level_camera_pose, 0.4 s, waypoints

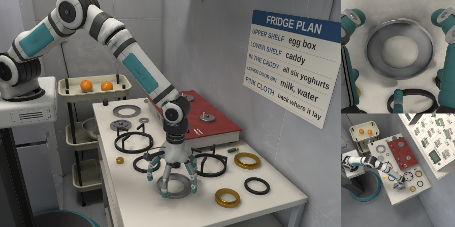R 23 590 753, 0 100 0, 38 0 92, 142, tips 0 -79 147, 75 -24 147, 46 64 147, -46 64 147, -75 -24 147. Base. Camera 626, 1 42 91, 100 -2 0
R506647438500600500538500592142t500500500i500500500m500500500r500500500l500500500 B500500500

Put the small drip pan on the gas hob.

R506650439500600500538500592127t500501499i500500499m500499499r500499499l500500499
